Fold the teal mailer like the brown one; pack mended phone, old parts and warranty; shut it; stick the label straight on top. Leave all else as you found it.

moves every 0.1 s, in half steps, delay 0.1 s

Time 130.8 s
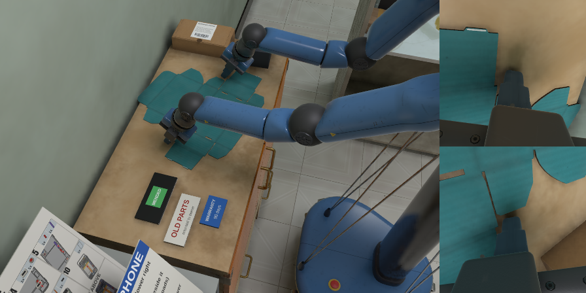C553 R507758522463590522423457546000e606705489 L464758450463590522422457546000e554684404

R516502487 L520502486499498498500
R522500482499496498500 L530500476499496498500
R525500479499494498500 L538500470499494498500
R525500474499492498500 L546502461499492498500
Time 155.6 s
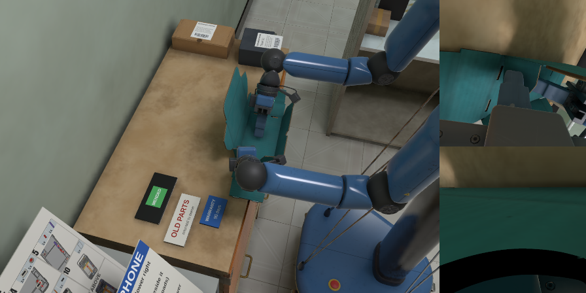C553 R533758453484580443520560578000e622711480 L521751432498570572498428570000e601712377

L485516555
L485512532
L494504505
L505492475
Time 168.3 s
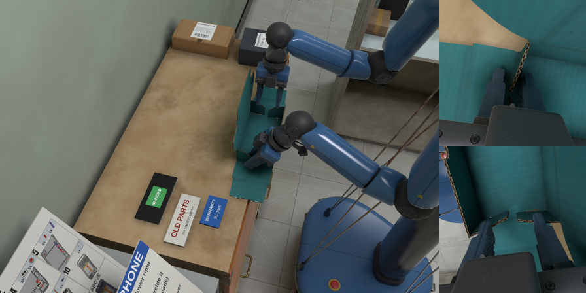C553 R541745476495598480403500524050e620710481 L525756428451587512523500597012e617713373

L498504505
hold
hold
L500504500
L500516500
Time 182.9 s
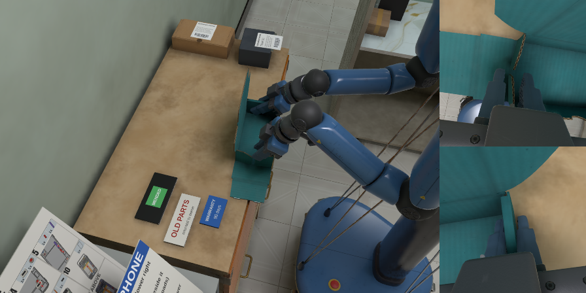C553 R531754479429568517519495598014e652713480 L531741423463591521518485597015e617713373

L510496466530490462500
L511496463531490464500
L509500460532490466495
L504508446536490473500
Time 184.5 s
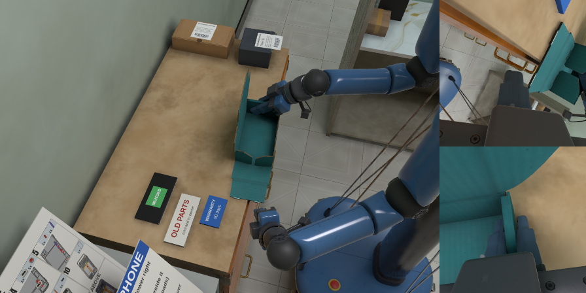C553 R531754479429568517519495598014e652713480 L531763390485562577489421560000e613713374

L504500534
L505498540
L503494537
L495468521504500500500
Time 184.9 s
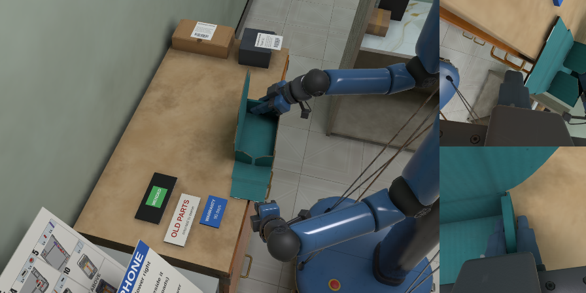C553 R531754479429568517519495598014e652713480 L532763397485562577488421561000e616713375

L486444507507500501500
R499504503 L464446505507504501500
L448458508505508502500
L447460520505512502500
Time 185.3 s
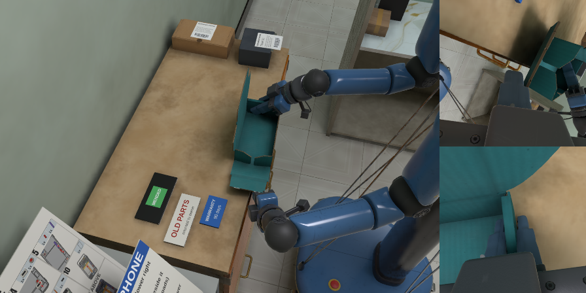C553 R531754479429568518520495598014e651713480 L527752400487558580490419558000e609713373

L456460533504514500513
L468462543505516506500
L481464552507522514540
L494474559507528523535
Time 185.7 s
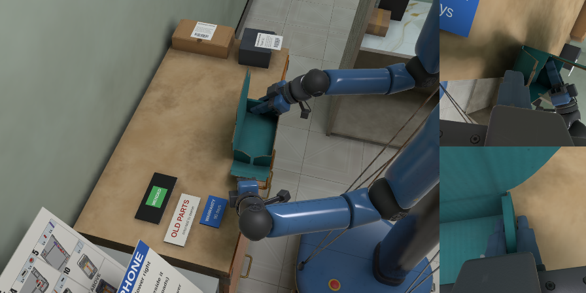C553 R531755479429568518520495598014e651713480 L518744407494555583500416555013e599712372

L500484563507530532540
L498494568505524536533
L496502569498518537500
L502506562484504535500
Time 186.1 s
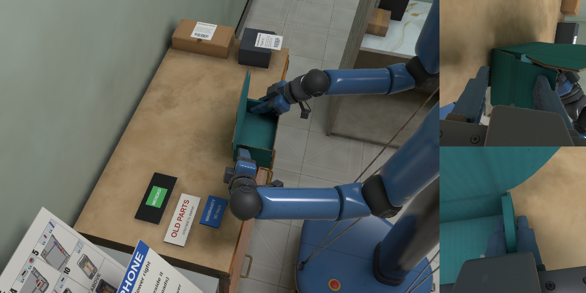C553 R531754479429568518520495598014e651713480 L517741422499552586531419549068e598712374

L506510553472488534493
L510510538468480534500
L509510522466478530489
L507512514465476529500
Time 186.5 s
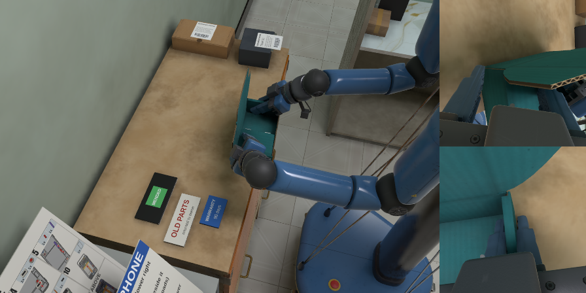C553 R531754479429568517519495598014e651713480 L519743432477566572545441567068e611713375

L506512508463474530488
L505514502466472530500
L503516496471472530493
L502518495472472530500
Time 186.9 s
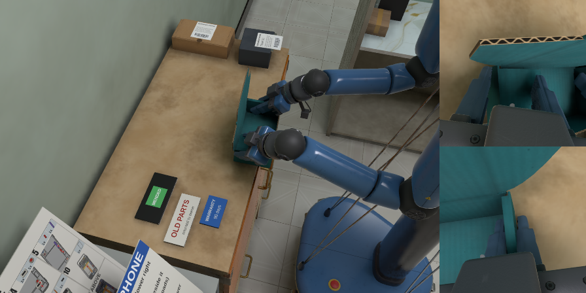C553 R531754479429568517520495598014e651713480 L520746434449573546539472588045e621713371

L501522493471470528494
L499530489468474521500
L497534486467478514490
L496520482479486506488
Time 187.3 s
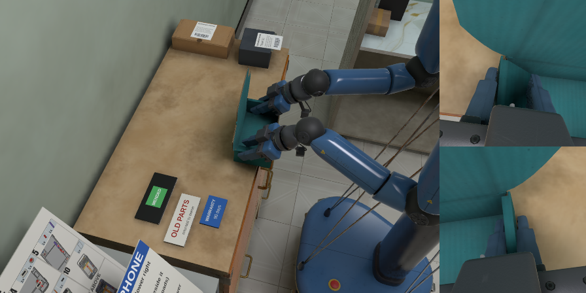C553 R531754479429568517520495598014e651713480 L520750432429569517523499597033e621713369

L496508482493494499487
L496502478497498499500
L495500476496498500490
L494500483495498498490
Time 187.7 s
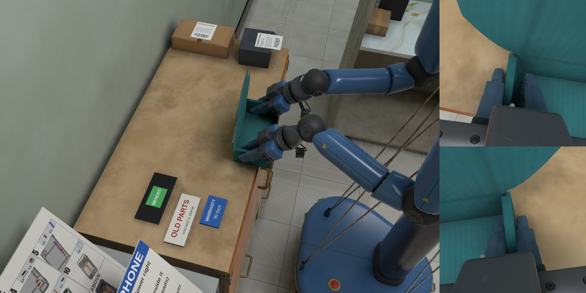C553 R530755479429569517519496598014e651713480 L520751430427567513520504598021e622713368

L495500489495496498490
L497502495
L497502499
hold
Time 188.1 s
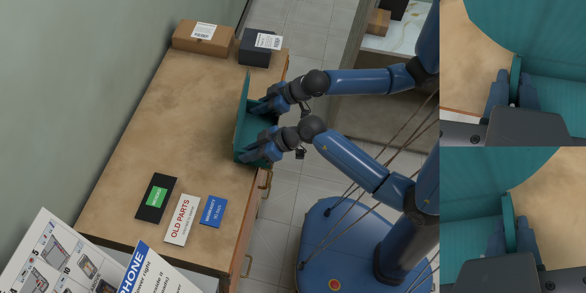C553 R530754478429568517519495598014e651713480 L520751429427568511520505598015e621713368

hold
L498504496497498499490
hold
hold
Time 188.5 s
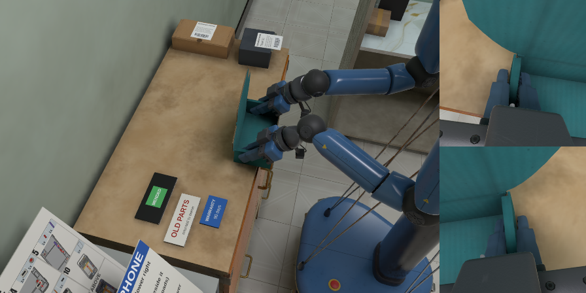C553 R530754479429568517519495598014e651713480 L520751429427568511520505598014e621713369

R483502511502502499500 L477502503499500498509
R460500518 L453502510
R436500523504504500500 L429502515497500499500
R421500526 L411504520497502499500
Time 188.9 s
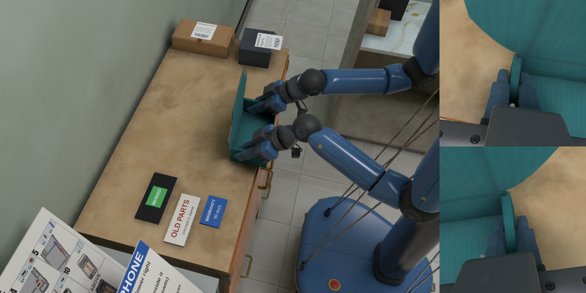C553 R525754480429568518520496598014e643713479 L514750431428568512521505598014e615713374

R413502528504504498500 L404504523498504501507
R413502528503504501500 L404502523
R415500527503504501500 L407502524500502500500
R420500527504504500500 L412502522500504500500
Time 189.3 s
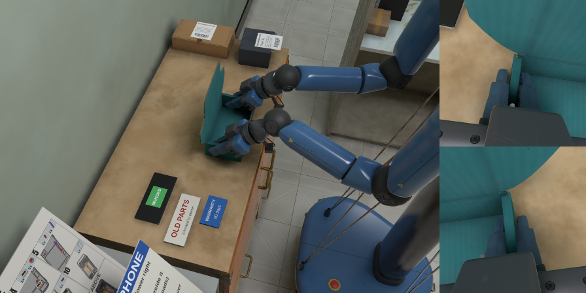C553 R506754486430568520523496597014e624711478 L493751437428568513523506597015e599711385

R433500522504504500500 L428502518
R451500518 L446504513500502500500
R475504513 L470516506500502500500
R494506505 L488532499498502501500
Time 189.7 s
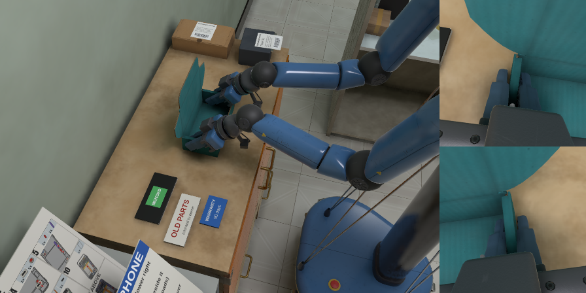C553 R493755489431569521525495597014e613708478 L479751441428568515525505597015e589708390

R499506503 L497544495
R499506503 L498552492499500498500
L498544492
L497536490
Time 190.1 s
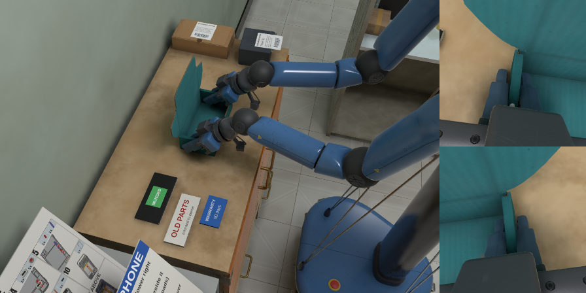C553 R493755490432570522526495596014e612707478 L479755441429569516527505596016e587707391

L497520490
L498504492
L499500494
hold
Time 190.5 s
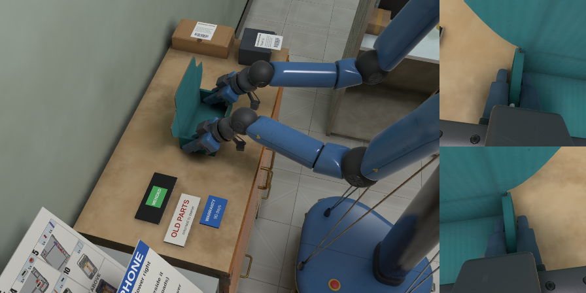C553 R493755489431569521525495597014e613708478 L479755441430570515526505596015e588708391

hold
hold
R500510504503502501524 L498504496499500503523
L498506496
L498504496
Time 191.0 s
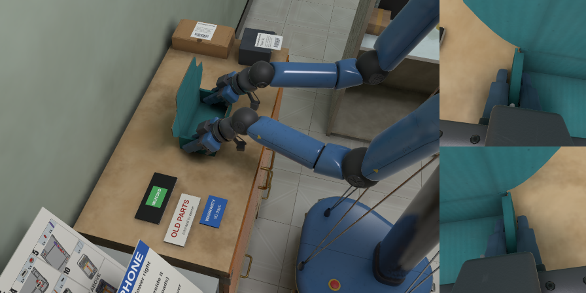C553 R493754489430568521525496597014e613708478 L479755441429569516526505596015e588708390

R502502504 L500496496
R513464500 L512458492
R523424497503498501507 L523420488498504501510
R530412503508484498500 L532414479489516496500
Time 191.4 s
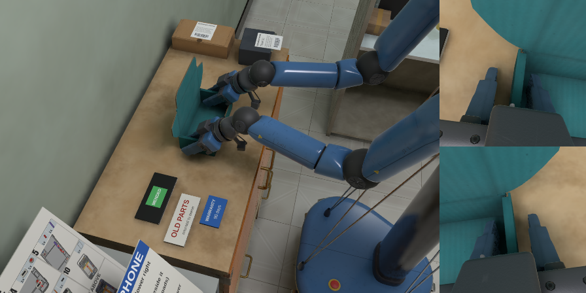C553 R494749490431568522525494597043e616709478 L480748439429569515526506596043e591709389

R531422513513470494500 L537430470479528493500
R524442521514460493500 L531450469472534489500
R515456526516456492506 L521466470470538486505
R512464528518454491500 L516472470469540487500
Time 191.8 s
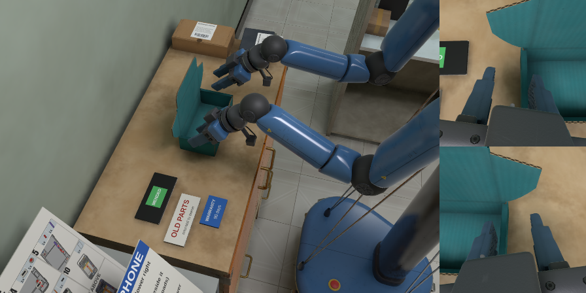C553 R501733493429570512501485599049e619710481 L487734433437576518547519586048e592709386

R510466529520454490500 L517474467469540487500
R514464529519454488500 L518472464470540484500
R516460528517454489505 L516472465470540484505
R518462527518454491500 L504478464472540485500
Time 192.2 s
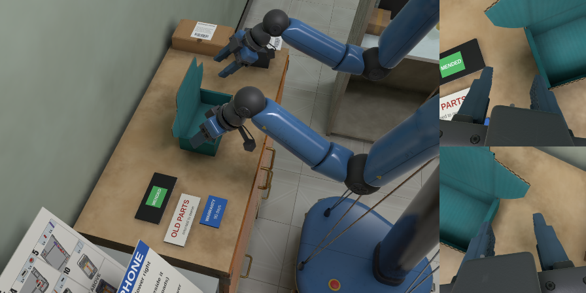C553 R503725499434575497465473590054e615708485 L491728426452586516573529562053e586708387

R516464528518454491500 L487488462474540484509
R514464529517454489500 L466500459478542482500
R514466529517454489506 L449510456480542479509
R514466529518456491500 L437518455482542478500
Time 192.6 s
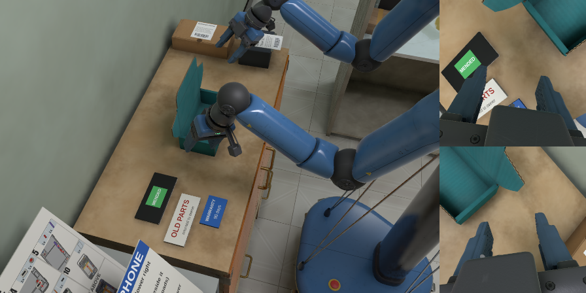C553 R507717506443580485434466567060e607705491 L486727417468594512592527529069e572702387

R517464529518456491500 L432520454482544478509
R520462530517454489500 L431518452483544479500
R519466529515458490500 L432516454483540479508
R511480517511474495500 L441512458487534482500
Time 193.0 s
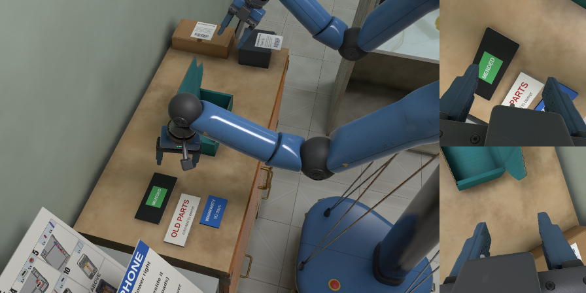C553 R511709512455587478414464535060e599699498 L471731407489599507599512494087e552687387

L447506462489526487500
L453504463491522491500
L470502477495514494500
R502498499 L491500491
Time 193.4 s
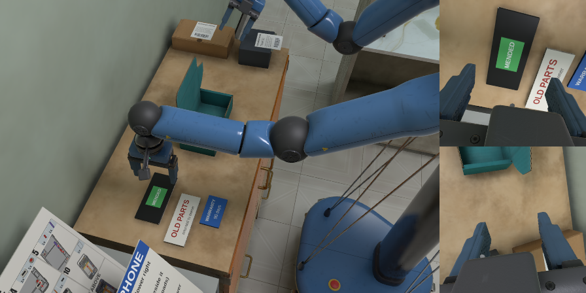C553 R512707514458588478411464528060e598699499 L460733398500600500597500474089e538670386

hold
hold
hold
hold
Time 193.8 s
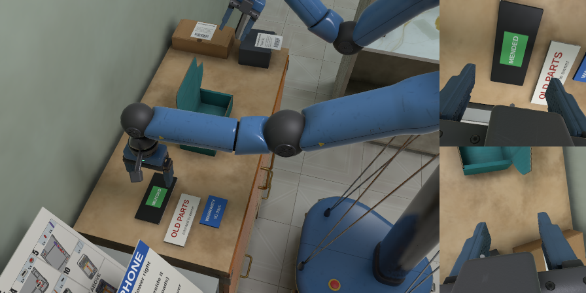C553 R512707514458588478411464528060e598699499 L459733398500600500596500474089e538670386

R502500499
R504500498
hold
hold
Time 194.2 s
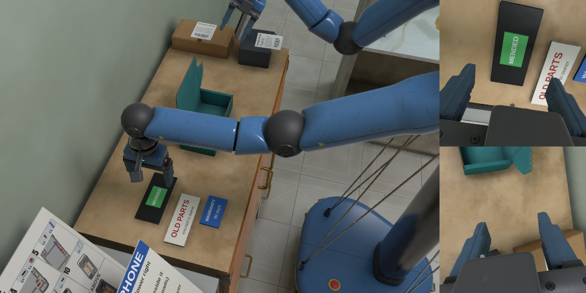C553 R512707513458588478411464528060e598699499 L459733398500600500596500474089e538670386

hold
R500502500 L500502500
R500514500e498514501 L500514500e502516499
R502530499e498532501 L500530500e502536499
R500542500e500542500 L502544499e502546499
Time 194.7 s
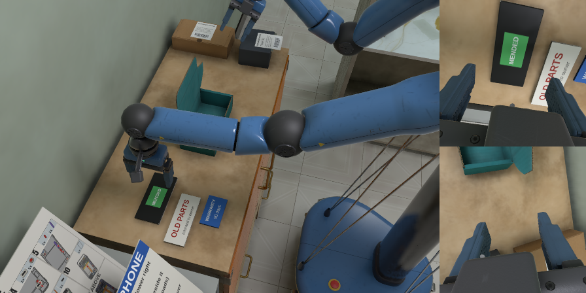C553 R512710513458588478411464528060e598702499 L459735398500600500596500474089e538674386

R498550501e504544498 L500552500e500542500
R500552500e504544498 L500552500e500540500
R502544499e500542500 L500542500e500540500
R502538499e498540501 L500538500e500542500
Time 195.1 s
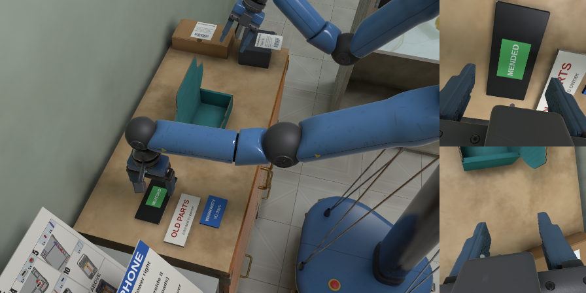C553 R512721514458588478411465528060e599712498 L459747398500600500596500474089e538683386

R500536500e498540501 L500536500e500542500
R500530500e495538503 L500530500e502544499
R500514500e495522503 L500514500e502530499
hold
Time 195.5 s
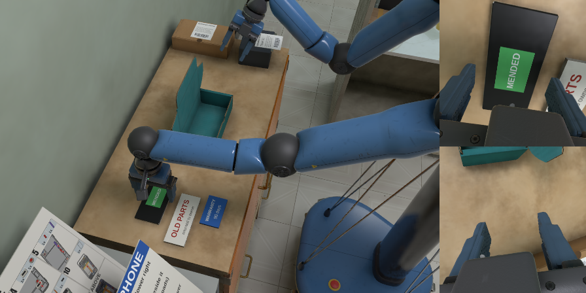C553 R512729513458588478411464528060e598720499 L459754398500600500596500474089e538692386

hold
hold
hold
L501512502500500500497
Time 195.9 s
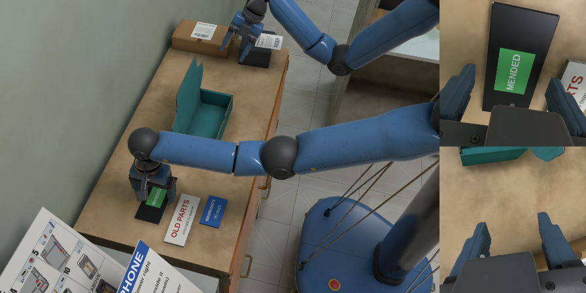C553 R512728513458588478411464528060e598720499 L459754398500600500596500474089e538691386

L501524502
L503524501
L500518500
L502512499
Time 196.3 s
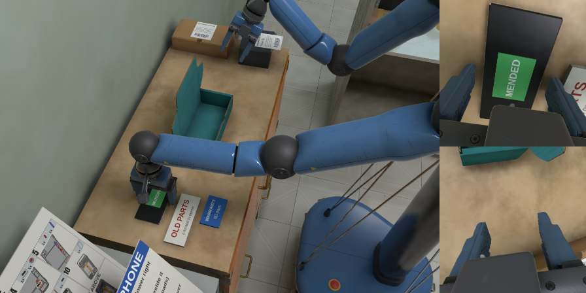C553 R512728514458588478411464528060e598720499 L460758398500600500596500474086e538691386

hold
hold
L500500500500500500481
hold
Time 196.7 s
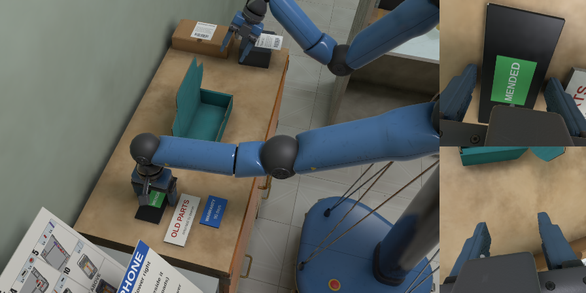C553 R512728513458588478411464528060e598720499 L460759398500600500596500474079e538691386

hold
hold
L500500500500500500491
L500498500500500500490
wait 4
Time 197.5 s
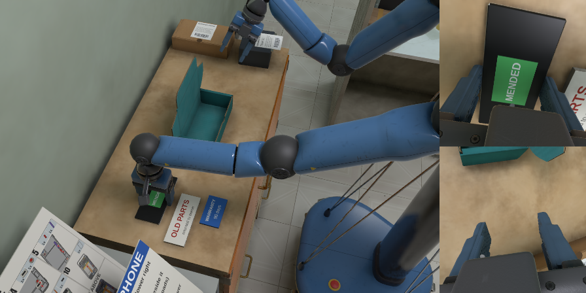C553 R512728513458588478411464528060e598720499 L460759398500600500596500474072e538691386

R502490499e500490500 L500488500e502492499
R502472499e500472500 L500472500e502476499
R500458500e498460501 L502458499e502464499
R502452499e496456502 L503448501e502462499
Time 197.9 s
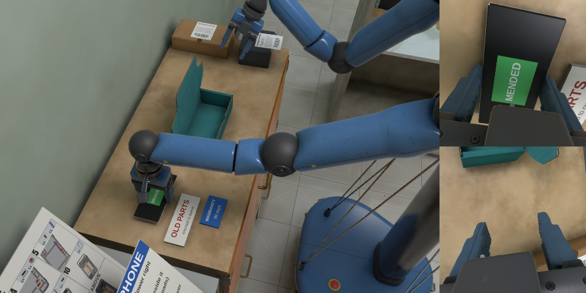C553 R512723513458588478411464528060e598715499 L459754398500600500596500474072e538686386

R503452501e496458502 L503450501e502462499
R501456502e498458501 L502456499e500462500
R500470500e504462498 L500468500e500460500
R500486500e505476497 L500484500e498470501
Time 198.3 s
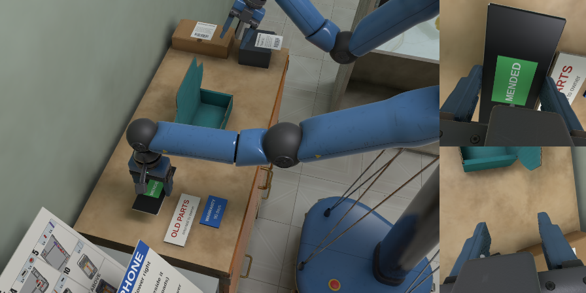C553 R512714514458588478411464528060e598706499 L460745398500600500596500474072e538678386

hold
hold
hold
R502498499
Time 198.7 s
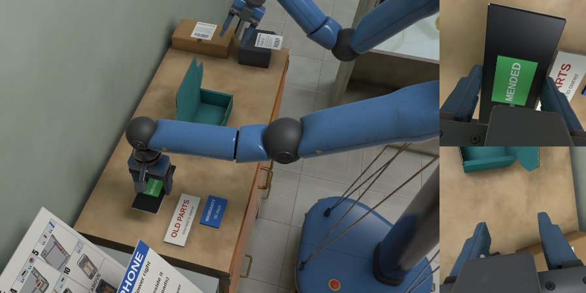C553 R512713514458588478411464528060e598705499 L460744398500600500596500474072e538676386

L504496503
L521492516501500502500
L544488534502500504500
L560486544502502504500
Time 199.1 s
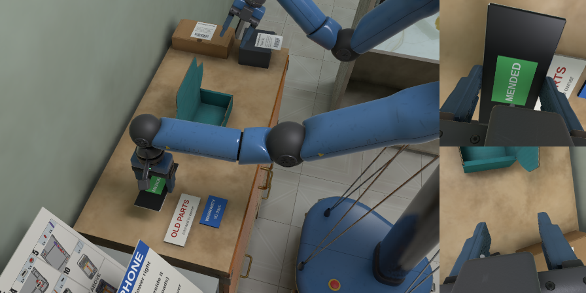C553 R512713513458588478411464528060e598705499 L464743402499600501596501474072e544684387

L571484552502502504500
L577482560503500505500
L575482565
L569486571501500502500
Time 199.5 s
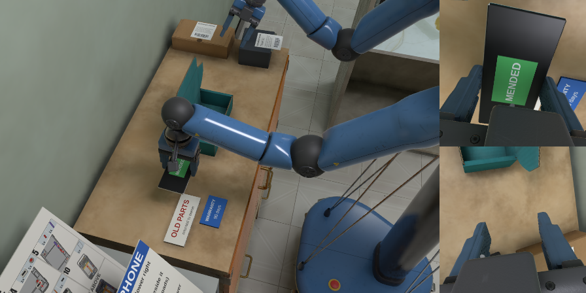C553 R512713514458588478411464528060e598705499 L480740415495600502596505473072e558698391

L555490582
L541494591499502498500
L531498597498502496500
L523502600499500494500
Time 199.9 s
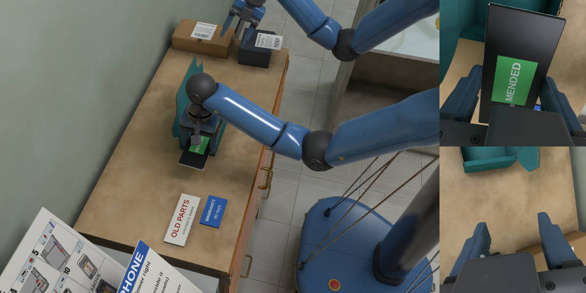C553 R512713513458588478411464528060e598705499 L490739434496600501596504472072e563699400

L521500599499500494500
L520502597500500496500
L514508598
L506512589499500498500
